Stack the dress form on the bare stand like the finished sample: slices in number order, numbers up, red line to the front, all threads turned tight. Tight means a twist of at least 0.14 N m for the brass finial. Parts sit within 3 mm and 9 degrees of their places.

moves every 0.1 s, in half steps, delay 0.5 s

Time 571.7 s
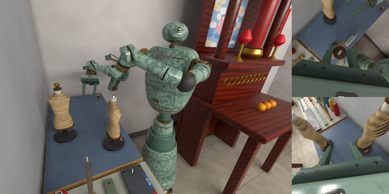C525 R415604464510564424401500487054e434591570 L460578434460589522548500588041e548552406

L500526498
L502526501
L502526501
L502524500
L500520498500500500517
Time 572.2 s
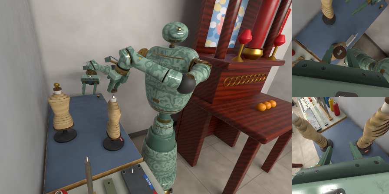C525 R415604464510564424401500487054e434591570 L459582432461589524551499586041e548555406

L500512500
hold
hold
hold
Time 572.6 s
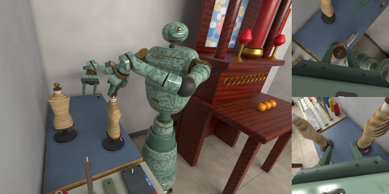C525 R415604464510564424401500487054e434591570 L460588432461589524551499586041e549559406

hold
R503504532504492501506 L524480486
R505512565509484502500 L547460473
R506516589511478504500 L563444463501496504500
R507520603513474503500 L571442451504492507500
R504524608515472505500 L571454436507484511500
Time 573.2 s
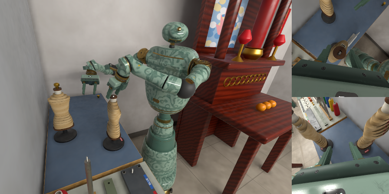C525 R415604464510564424401500487054e434591570 L459589432461589524551499586058e549560406

R502528606516472507500 L566466423508478515500
R500532605516470507500 L565476417508474519500
R496534608516470507500e514456552 L566478413509474521500
R494536606514472507500 L565478415507474521500
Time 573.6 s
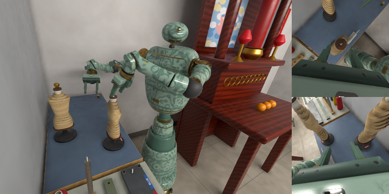C525 R416607478518569430403499475060e435584584 L469581426458588523549500587058e562556400

R491540603514472509500 L563478416505474519500
R487544604517470510500 L565476415505474519500
R485546602517470510500 L563476418503474520500
R480548601515470513500 L554478432502478516500
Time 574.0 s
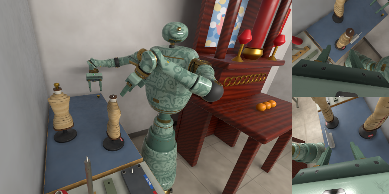C525 R416613501527578443411499455060e438574597 L484574409444580520533500594058e584559395

R478548600513470513500 L538484452501484512500
R474550599514470515500 L519490475
R470552599514470515500 L506496490
R469550596514472517500
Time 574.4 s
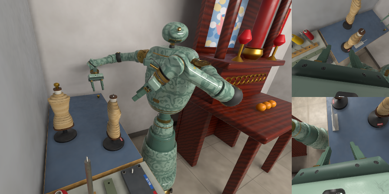C525 R414622523532585458422498438060e440564604 L498569390429570510514500599058e603561397

R464550594515470519500
R462546591513470520500 L500500502
R461544589513470520500
R459542588511470520500
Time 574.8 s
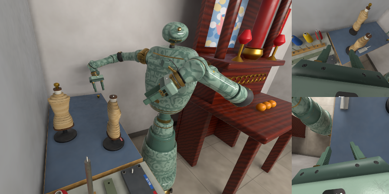C525 R409633544530592473437498422060e445569608 L505566382423564504505500600058e609561398

R456540584509472521500
R455538582509472522500
R456532576509474522500
R463526562506478519500
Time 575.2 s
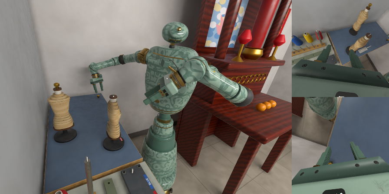C525 R401643564522597487456498410060e449575610 L505566381424564504505500600058e609561398

R473518545503484514500
R485510526502490508500
R494502510
R499500502
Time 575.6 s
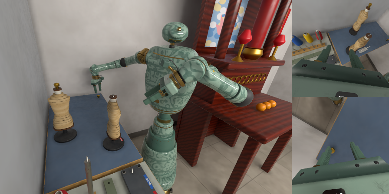C525 R392652582509600497476499403060e453582610 L505566382424564504505500600058e609561398

R500500500500500502500
R500500500
hold
hold
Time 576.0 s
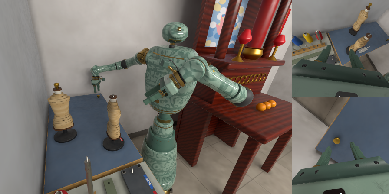C525 R387655590501600500487500401060e454584610 L505566382424564504505500600058e609561398

hold
R506524507
R513550511
R513564513
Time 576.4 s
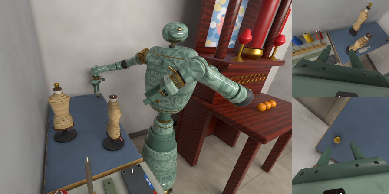C525 R387655590500600500487500401060e455584610 L505566382424564504505500600058e609561398

R509562510
R505550505
R502532501
R502516501
hold
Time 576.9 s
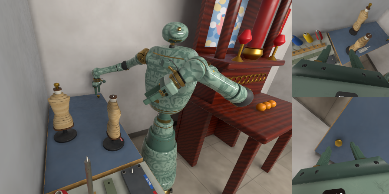C525 R389664592500600500487500401060e456589609 L505566382424564504505500600058e609561398

hold
R500498500500500500464
hold
hold
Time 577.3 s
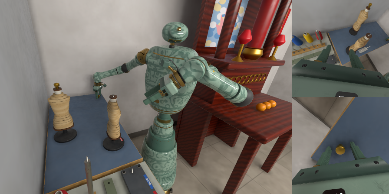C525 R389672593500600500487500401060e456593606 L504566382424564504505500600058e609561398

hold
hold
R500498500500500500497
R500492500500500500497
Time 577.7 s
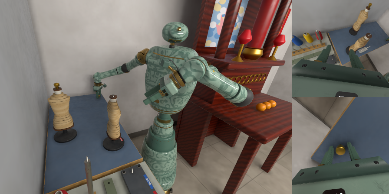C525 R389672593500600500487500401027e456593606 L505566382424564504505500600058e609561398

R502466500500498500497
R503438493500494500497
R508428465500482500497
R517430432500470500497
R522448411500464500497
R526462398500464498497
R527472395500466498497e473492482
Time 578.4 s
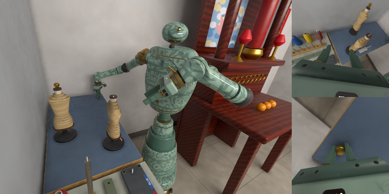C525 R389667593500600500488500401027e457589609 L504566382424565504505500600058e609561398

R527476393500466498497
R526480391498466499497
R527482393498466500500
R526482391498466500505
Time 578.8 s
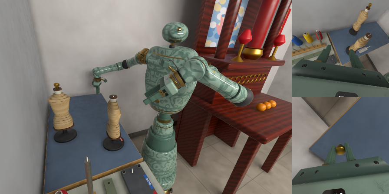C525 R393654578499600501510501400027e455583611 L505566382424564504505500600058e609561398

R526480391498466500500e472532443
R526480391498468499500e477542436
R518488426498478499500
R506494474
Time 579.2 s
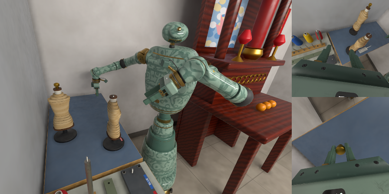C525 R398650555500600501534501406028e447582604 L505566382424565504505500600058e609561398

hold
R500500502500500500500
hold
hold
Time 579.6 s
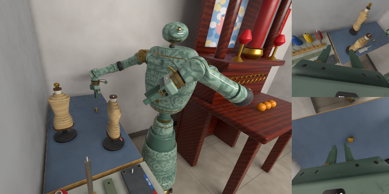C525 R404646532500600500556500417023e442589593 L505566382424565504505500600058e609561398

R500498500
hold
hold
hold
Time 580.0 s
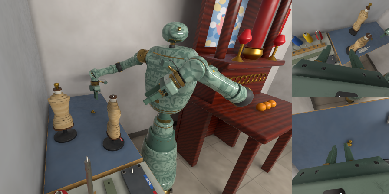C525 R404646531500600500557500418023e442589592 L505566382424564504505500600058e609561398

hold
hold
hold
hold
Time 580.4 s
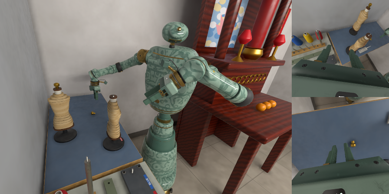C525 R404646531500600500557500418023e442589592 L505566382424564504505500600058e609561398

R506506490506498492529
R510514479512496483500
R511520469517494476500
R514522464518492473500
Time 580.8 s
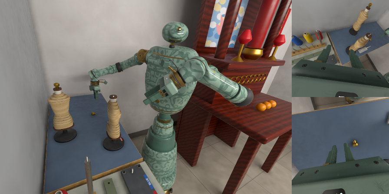C525 R404646531500600500557500418023e442589592 L505566382424564504505500600058e609561398

R516522461520492473500
R514520464523492474500
R514520464523492474500
R514518464521492475500
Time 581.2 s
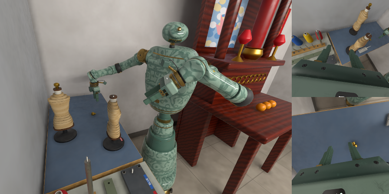C525 R405648528509599506559500419052e439592583 L505566382424565504505500600058e609561398

R512514471518492479500
R508510480513494487500e495490435
R504506489506498492500
hold
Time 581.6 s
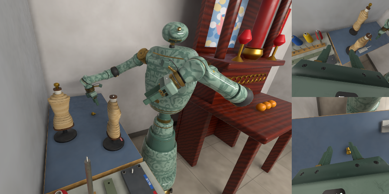C525 R408653520528593523563500423052e435595563 L505566382424565504505500600058e609561398

hold
R502498501500500502500
hold
R500500500
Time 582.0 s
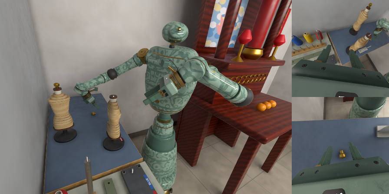C525 R410656514540585536567500426052e434593548 L504566381424565504505500600058e609561398

hold
hold
hold
hold
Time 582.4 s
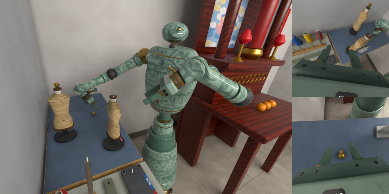C525 R410656514540584536567500426052e434593549 L505566382424564504505500600058e609561398

B501500500
B506498500
B512497500
B517496500
B520495501
B521494501
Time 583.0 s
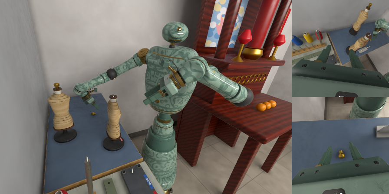C525 R410656514540585536567500426052e434593548 L505566382424564504505500600058e609561398

B520494501
B518495500
B513497500
B507499500
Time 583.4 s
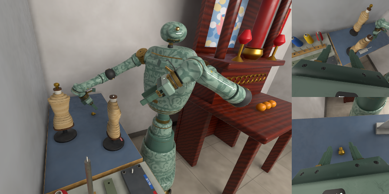C525 R405656511540585536567500426052e428593544 L500566378424564504505500600058e603561394

hold
hold
hold
hold
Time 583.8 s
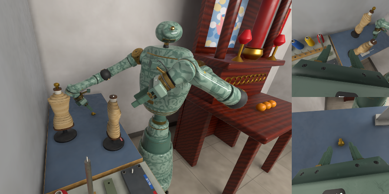C525 R398656506540584536567500426052e421593540 L492566374424565504505500600058e597561390

hold
hold
R502502501
R508514506500498500500
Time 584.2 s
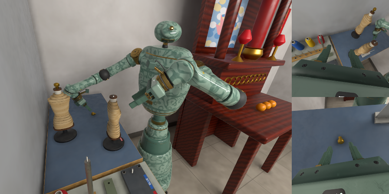C525 R398656505540585536567500426052e421593540 L492566373424564504505500600058e597561390

R513528511500496500500
R518536514500494500500
R520536514502494500500
R518536514502494500500
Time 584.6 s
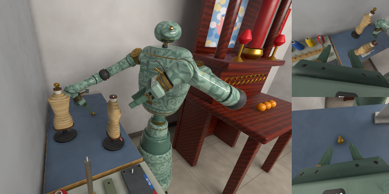C525 R397656505540585536567500426052e421593540 L492566373424564504505500600058e597561390

R516536515500496500500
R516536515500498500500
R516530515
R509518510
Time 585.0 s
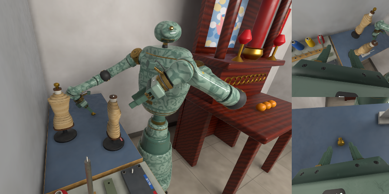C525 R400663508539584537570500428052e424597541 L492566373424564504505500600058e597561390

hold
hold
R500498500500500500472
hold
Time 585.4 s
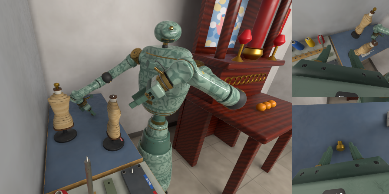C525 R404671511538584539571500430052e426601543 L492566373424564504505500600058e597561390

hold
hold
hold
R502500500500500500497
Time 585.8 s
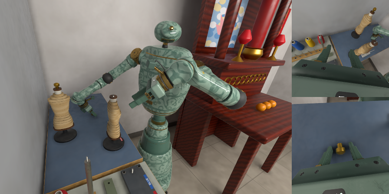C525 R405672511538584539571500430047e427602543 L492566373424564504505500600058e597561390

R500500500500500500497
R500500500500500500497
R500500500500500500497
R502498500498500500497
R502488500498500500497
R500480502500500500497
R499476502500500500497
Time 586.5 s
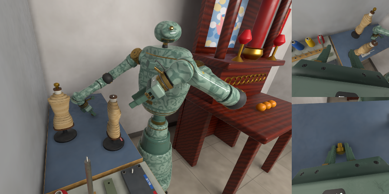C525 R405672511538584539571500430027e427602543 L492566373424564504505500600058e597561390

R500478500500500500497
R500486500500500500497
hold
R500498500500500498497
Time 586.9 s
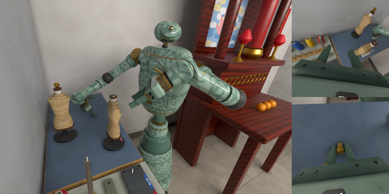C525 R405670511538584539571500430027e426601545 L492566373424564504505500600058e597561390

R502498500500500500497
R502500500500500500497
R500498502
R500492498495508505500
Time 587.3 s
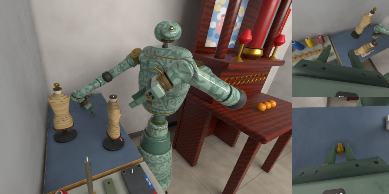C525 R405667511538584538571500430027e425600546 L492566373424564504505500600058e597561390

R501486496490518511500
R501482496487524513500
R501480496485528516500
R501480494488530517500
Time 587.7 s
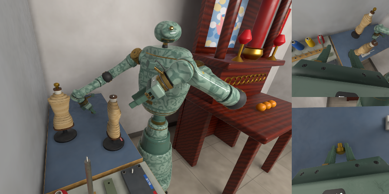C525 R405667511538584538571500430027e425600546 L492566373424564504505500600058e597561390

R501482494488530519500
R499484494488528521500
R499484496490528521500
R499484496490530521500
